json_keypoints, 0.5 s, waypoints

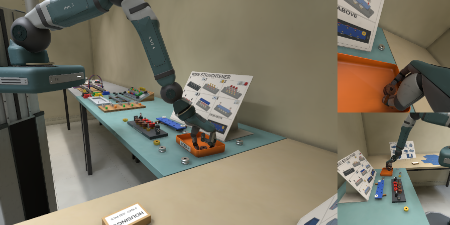R 649 54 19, 1 10 -100, 100 -8 0, 18, tips 16 24 124, 15 70 126, 7 45 63. Base. Camera 631 -688 331, -14 96 -24, 99 15 0
{"arm": {"points": [648.0, 41.7, 138.3, 629.7, 55.1, 18.9, 667.8, 52.2, 18.8], "thumb": [16.0, 24.1, 124.5], "index": [14.8, 69.6, 125.5], "middle": [6.6, 44.8, 62.7]}, "base": [0.0, 0.0, 0.000]}

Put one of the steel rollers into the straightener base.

{"arm": {"points": [646.0, 41.5, 173.2, 626.3, 55.0, 53.9, 667.2, 51.9, 53.8], "thumb": [15.5, 22.3, 124.5], "index": [14.8, 71.3, 125.6], "middle": [6.6, 44.1, 71.2]}, "base": [-0.1, 0.0, 0.000]}
